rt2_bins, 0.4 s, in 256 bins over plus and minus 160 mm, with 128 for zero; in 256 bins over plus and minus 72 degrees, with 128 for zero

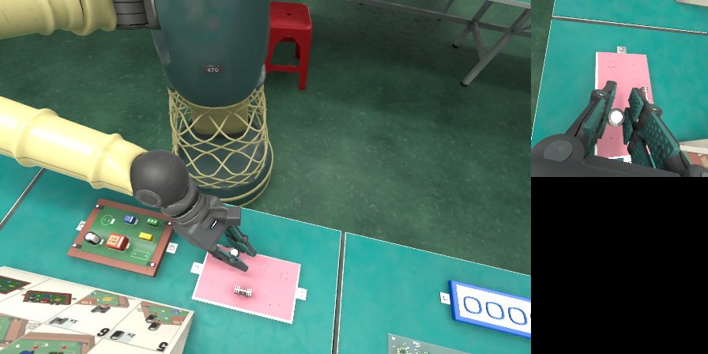R 735 38 873, 35 49 -80, 81 -59 0, 20. Camera 869 31 1429, -48 13 -87, 12 99 8

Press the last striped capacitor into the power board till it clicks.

0 113 79 127 125 130 76 255
